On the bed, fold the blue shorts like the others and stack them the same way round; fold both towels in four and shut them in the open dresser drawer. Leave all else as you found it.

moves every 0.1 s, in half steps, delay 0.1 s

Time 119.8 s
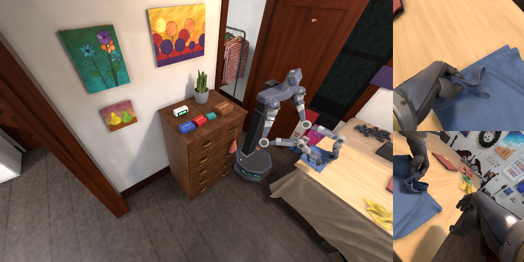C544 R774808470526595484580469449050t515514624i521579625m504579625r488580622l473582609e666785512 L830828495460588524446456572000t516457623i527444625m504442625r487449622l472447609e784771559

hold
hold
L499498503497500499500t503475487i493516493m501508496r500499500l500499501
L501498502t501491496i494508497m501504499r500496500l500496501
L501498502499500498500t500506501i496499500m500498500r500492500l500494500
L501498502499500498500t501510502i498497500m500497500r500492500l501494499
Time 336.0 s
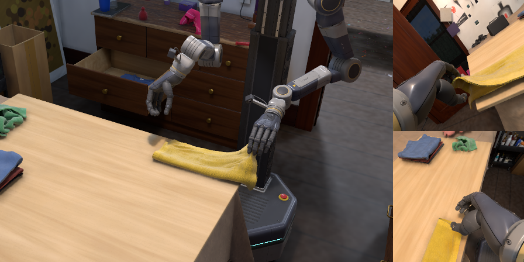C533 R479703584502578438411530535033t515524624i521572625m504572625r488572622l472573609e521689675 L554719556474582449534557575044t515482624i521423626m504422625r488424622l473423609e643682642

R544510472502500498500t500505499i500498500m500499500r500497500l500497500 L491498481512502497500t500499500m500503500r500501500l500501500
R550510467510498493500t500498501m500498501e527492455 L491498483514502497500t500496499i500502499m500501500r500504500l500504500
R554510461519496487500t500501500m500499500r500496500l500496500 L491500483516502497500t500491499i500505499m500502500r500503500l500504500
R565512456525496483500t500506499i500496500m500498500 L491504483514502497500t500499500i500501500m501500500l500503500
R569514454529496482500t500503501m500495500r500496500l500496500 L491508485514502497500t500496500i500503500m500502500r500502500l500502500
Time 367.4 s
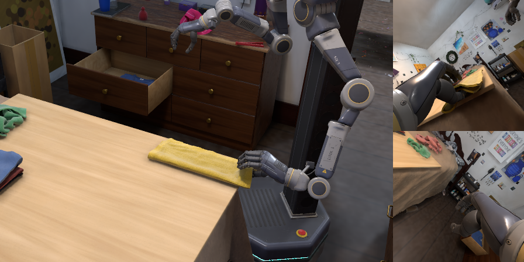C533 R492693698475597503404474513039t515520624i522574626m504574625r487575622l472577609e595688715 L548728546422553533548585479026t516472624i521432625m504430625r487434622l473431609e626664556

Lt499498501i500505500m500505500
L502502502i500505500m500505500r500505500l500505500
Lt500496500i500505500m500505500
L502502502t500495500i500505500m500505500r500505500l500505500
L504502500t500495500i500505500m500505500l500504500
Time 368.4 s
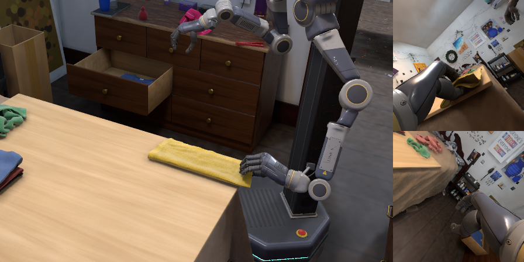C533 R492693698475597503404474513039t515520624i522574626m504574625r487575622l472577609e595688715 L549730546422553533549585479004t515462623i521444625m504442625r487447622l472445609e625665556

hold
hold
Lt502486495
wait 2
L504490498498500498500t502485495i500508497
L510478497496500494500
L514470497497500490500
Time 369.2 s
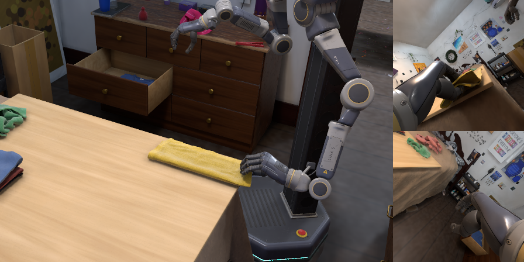C533 R492693698475597503404474513039t515520624i522574626m504574625r487575622l472577609e595688715 L549728545423556532551583478003t515462624i521444625m504442625r487448622l473446609e628662556

L516466495495498488500r500501500l500501500
L518460493493500486500m501505498
L520454493493500484500
L520452493493500482500e550444505
L520450493493500482500i499509497e547450513
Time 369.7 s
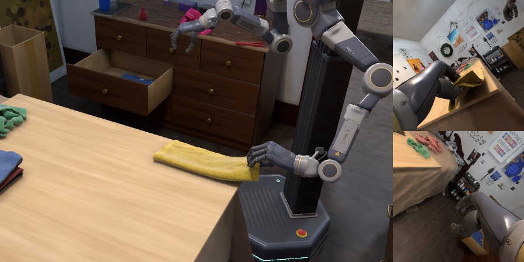C533 R492693698475597503404474513039t515520624i522574626m504574625r487575622l472577609e595688715 L555717543433568528563573474003t515462624i521444625m504443625r487449622l473447609e641648555

L520446493491500481500e547456521
L520446495491500479500e546476539
L518448495493500480500e539496548
L518450493493500482500e531506548
L518454493493500484500e524506541
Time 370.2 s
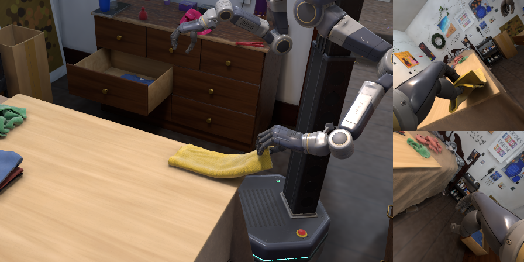C533 R492693698475597503404474513039t515520624i522574626m504574625r487575622l472577609e595688715 L560704541447582523575558469003t515462624i520445625m504443625r487449622l473447609e653642565

L516456493493500484500e516504531
L514462495493500484500e511504523
L512468497495500486500e509504519
L510472497497500490500e505502512
L508476498496500492500e502504508
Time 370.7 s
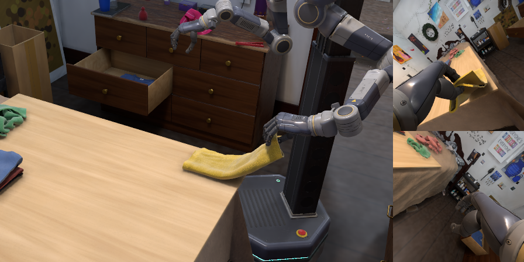C533 R492693698475597503404474513039t515520624i522574626m504574625r487575622l472577609e595688715 L564695539458589518582546466003t515462624i520445625m504443624r487449622l473447609e656643571

hold
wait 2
L500498502
hold
L502496502
L506488500498500498500e502500504
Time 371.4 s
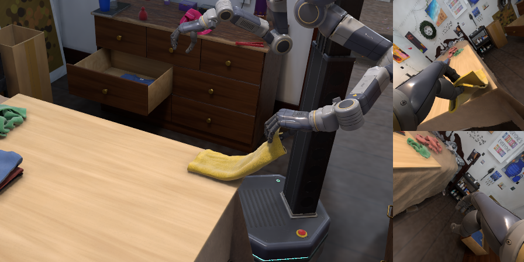C533 R492693698475597503404474513039t515520624i522574626m504574625r487575622l472577609e595688715 L565693538460590517583543466003t515462624i520445625m504443624r487449622l473447609e656644572

L510480497498500496500e502500504
L510476497498500496500e502500504
L510476499498502496500e502502504
L506480500498502496500e500502502
L502484502498500496500e500502502
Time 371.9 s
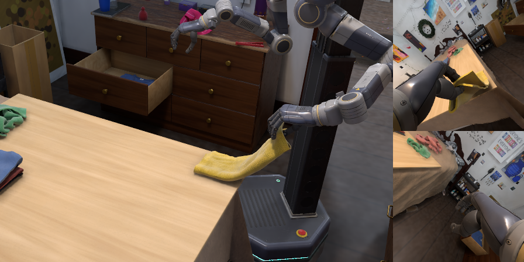C533 R492693698475597503404474513039t515520624i522574626m504574625r487575622l472577609e595688715 L567687537464592516585540464003t515462624i520445625m504443624r487449622l473447609e657644573

L498490502496500496500e498504500
L496496504496500494500e496508500
L485506509496500492500e490516497
L475514515497500490500e484526497
L465520518495500490500e478534495
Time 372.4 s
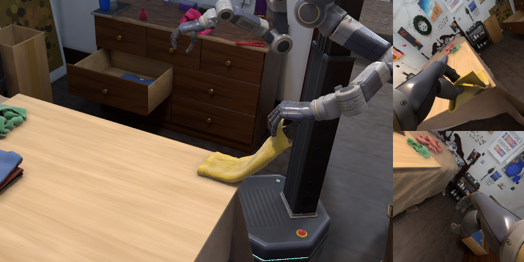C533 R492693698475597503404474513039t515520624i522574626m504574625r487575622l472577609e595688715 L566687538469594513587534463003t515462624i520445625m504443624r487449622l473447609e656646573

L459524520495500490500e476536493
L457528522495500490500e472536490
L457528522495500490500e468536492
L457530522495500488500e462542494
L457532524495500488500e458544494
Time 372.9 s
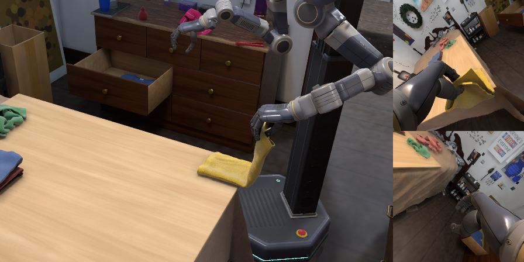C533 R492693698475597503404474513039t515520624i522574626m504574625r487575622l472577609e595688715 L554695543480598509590522462003t515462624i520445625m504443624r487449622l473447609e646658571

L455532523493500488500e463532486
L455534521493500488500e469514476
L459534522495500488500t502484494e472506472
L463534520495500488500e471506474
L465532518495500490500
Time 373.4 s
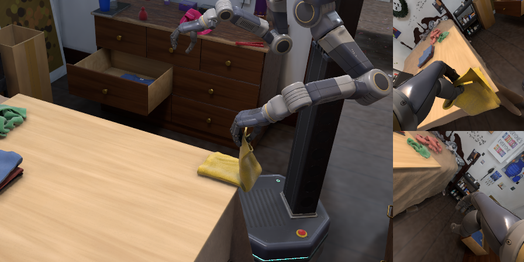C533 R492693698475597503404474513039t515520624i522574626m504574625r487575622l472577609e595688715 L543704548491600504592510461003t515463624i520445625m504443624r487449622l473447609e639663566

L469530516495500490500
L473530515494500492500
L475528513496500492500
L477526513496500492500
L479524513496500494500
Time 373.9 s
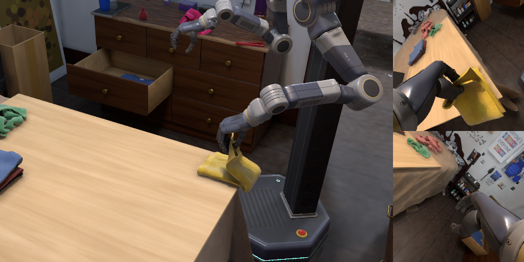C533 R492693698475597503404474513039t515520624i522574626m504574625r487575622l472577609e595688715 L534714552502600500592498461003t515463624i520445625m504443624r487449622l473447609e629665559

L483524511496500494500
L487520509496500494500
L494510506
hold
hold
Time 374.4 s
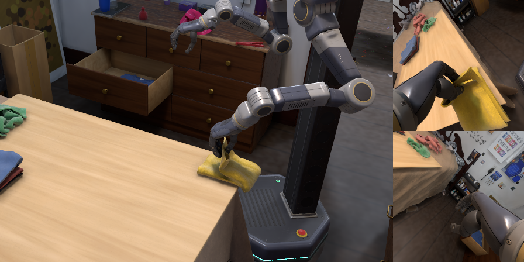C533 R491693698475597503404475513039t515520624i522574626m504574625r487575622l472577609e595688715 L530719554507600497592493461003t515463624i520445625m504443624r487449622l473447609e625665557

hold
hold
hold
L496502504498502496500
L492506506496506492500
L490510505495510490500
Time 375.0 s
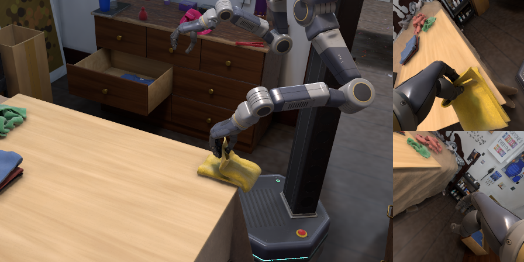C533 R492693698475597503404474513039t515520624i522574626m504574625r487575622l472577609e595688715 L530719554509600496591491460003t515463624i520445625m504443624r487449622l473447609e623665555

L488512507493514488500
L485514509491516485500
L485516509491516483500
L487516509489516483500
L487518509489518483500
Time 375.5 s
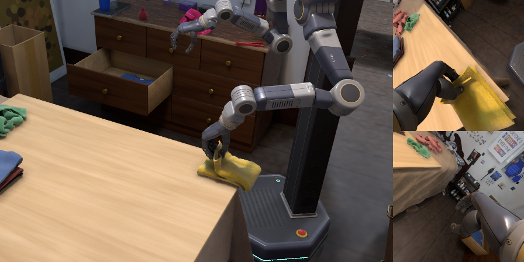C533 R492693698475597503404474513039t515520624i522574626m504574625r487575622l472577609e595688715 L526723556520597488583477450003t515463624i520445625m504444624r487449622l473447609e613663549

L489518509489516485500
L492516508491514487500
L494512508493512490500e466504498
L496508506494510494500e476512507
L500506504496506496500
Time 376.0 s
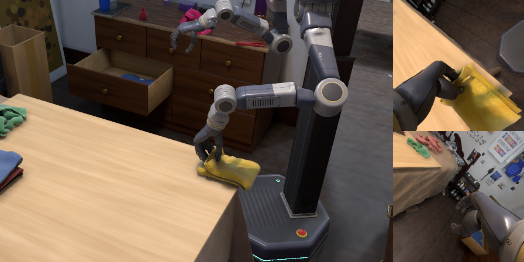C533 R492693698475597503404474513039t515520624i522574626m504574625r487575622l472577609e595688715 L524728557530592476571461441003t516463624i520445625m504444624r487449622l473447609e601661544

L500500502
hold
hold
L502498500t501484494i500508497
L502496498t500489496i500505498m500502500r500498500l500498500
L500494500t500499499i500497500m500497501r500492500l499492500
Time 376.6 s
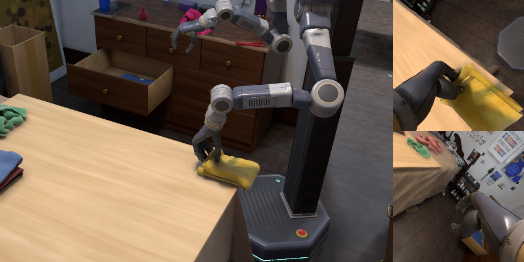C533 R492693698475597503404474513039t515520624i522574626m504574625r487575622l472577609e595688715 L523728557531591473569459440003t516463624i520445625m504444624r487449622l473447609e599662545

L496496502500498502500t499504500i500494500m500495501l500493500
L494496502t499510500i501489500m500490500r500489500l500490500
L496496502502498502500t499507501i501494501m500495500r500494500l500494500
L496496504504498504500t500509500i500492500m500493500r500491500l500492500
L494496504504498504500t500504500i500497500m500497500r500495500l500494500
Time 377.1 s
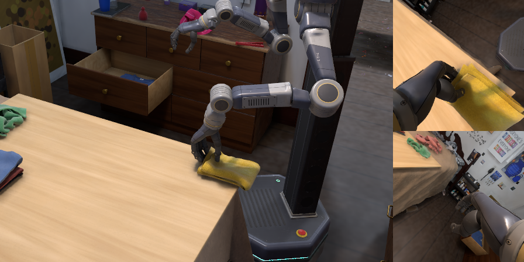C533 R492693698475597503404474513039t515520624i522574626m504574625r487575622l472577609e595688715 L522728557530592475570461441020t515471624i521435625m504435625r487436622l472435609e599662545

L492496504502498504500t500507500i500494500m500493500r500492500l500492500
L492494504502498504500t500503500i500497500m500497500r500496500l500496500
L494494504504498506500t500506500i500494500m500494500r500494500l500493500
L494492502506496506500t500503500i500497500m500497500r500497500l500496500
L496490502508494508500t500507500i500494500m500494500r500494500l500494500
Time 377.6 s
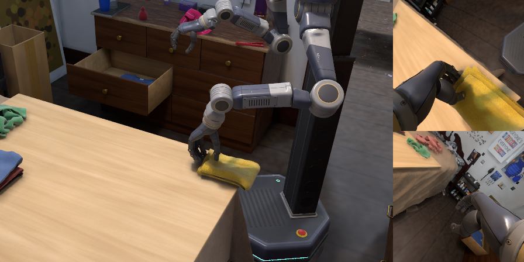C533 R491693698475597503404474513039t515520624i522574626m504574625r487575622l472577609e595688715 L519727558526594479573466441036t515479624i521427625m504427625r487427622l472425609e600663546

L496486504507494510500t500504500i500497500m500497500r500497500l500497500
L498480502509494513500t500507500i500493500m500494500r500494500l500494500
L502474502511492515500t500503500i500497500m500497500r500497500l500497500
L506466500511490517500t500506500i500494500m500493500r500494500l500495500
L512460497511490519500t501503500i500497500m500497500r500497500
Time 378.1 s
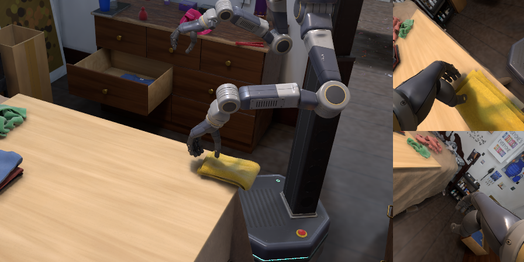C533 R492693698475597503404475513039t515520624i522574626m504574625r487575622l472577609e595688715 L518722558516598489580480444050t514486624i521420625m504421625r487420622l472418610e607665548

L520458493513490521500t501507500i500493500m500493500r500493500l501496500e552516531
L529458492515490523500t500503500i500497500m500497500r500497500l500497500
L537460490515488523500t500505500i500495500m500495500r500495500l500495499
L537464490513488521500
L524478495507494512500
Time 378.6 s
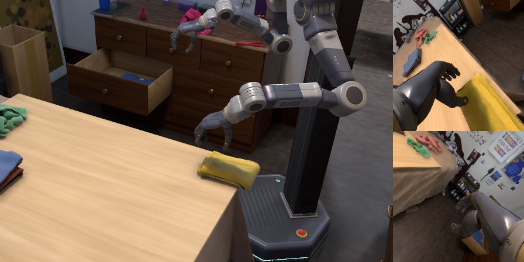C533 R492693698475597503404474513039t515520624i522574626m504574625r487575622l472577609e595688715 L524711556496600502588505452065t515493624i521413625m504413625r487413622l472410609e623668560

L508494500
hold
L500500500
hold
hold
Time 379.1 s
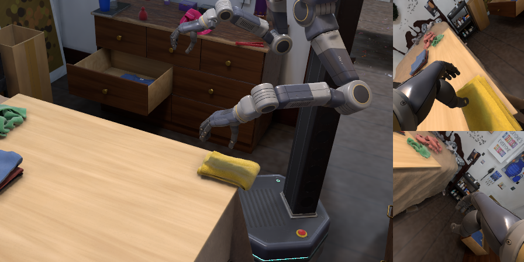C533 R491693698475597503404475513039t515520624i522574626m504574625r487575622l472577609e595688715 L526709556492600504588509454067t515494624i521412625m504412625r487411622l472409609e624669561

L512494497504498506500t500501500m500499500r500499500
L523492491507498512500t500502500i500499500l500499500
L529490490507498516500m500499500r500499500
L529490490507498518500i500498500m500499500r500498500l500499500
L529492490509498519500t500501500m500499500r500499500
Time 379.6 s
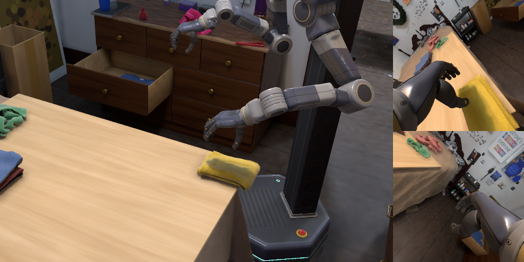C533 R492693698475597503404474513039t515520624i522574626m504574625r487575622l472577609e595688715 L530707554483598508587519456070t515496624i521411625m504411625r487410622l473409608e630671568

L531496488509500517500t500501500m500498500r500498500l500499499
L533498486509500517500t500501500e510514539
L533498486509498519500t500502500i500499500l500498499
L535498486509498521500m500499500l500500501
L537500484511498521500
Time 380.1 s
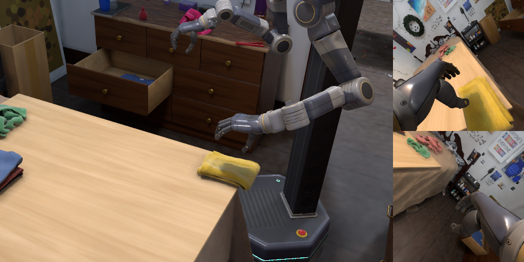C533 R492693698475597503404474513039t515520624i522574626m504574625r487575622l472577609e595688715 L538706550465592516583538459073t515497624i521409625m504409625r487408622l472407607e633674579

L539504482511498519500l500500501
L541510482509498517500
L547520481507498516500
L551528477507496516500
L551536477509496519500l500499500e490508505
